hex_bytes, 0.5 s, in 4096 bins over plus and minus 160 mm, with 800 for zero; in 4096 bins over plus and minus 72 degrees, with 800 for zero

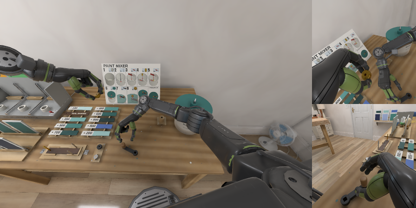R -155 538 269, -1 72 -70, -97 -19 -18, 40, tips 15 19 124, 23 75 126, 6 74 125, -10 40 66, -22 39 60. L -241 285 333, 39 92 -10, -53 13 -84, 21, tips 15 -29 124, 24 -65 125, 7 -65 125, -10 -43 56, -22 -42 51. Base. Camera 619, 0 72 70, 100 0 0

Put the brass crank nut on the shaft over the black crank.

6B88BF9AF800800800ADE7FF8687F37FF7BD7F08007D47F18008007F27FF8007F17FC8047FF800800800F15800800800800800800800800800800800800800800800800800800
